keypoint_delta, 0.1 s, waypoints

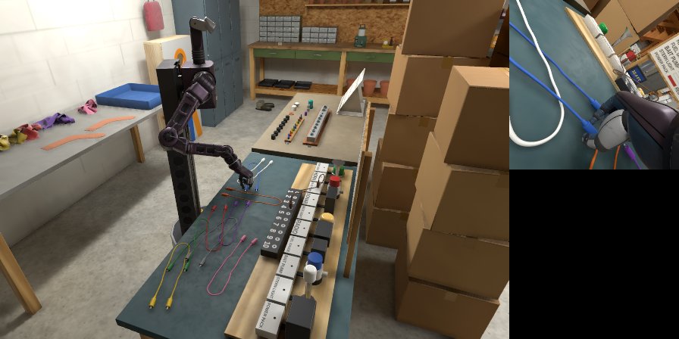R -56 825 1265, -3 99 -17, 98 0 -18, 9, tips 13 24 105, 13 54 106, 6 36 62, -9 34 55, -18 33 50. Base. Camera 838, -1 50 87, 100 2 0

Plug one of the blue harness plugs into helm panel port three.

R500502500505499498493499500t499504500i500495500m500500500l500500500 B500501500
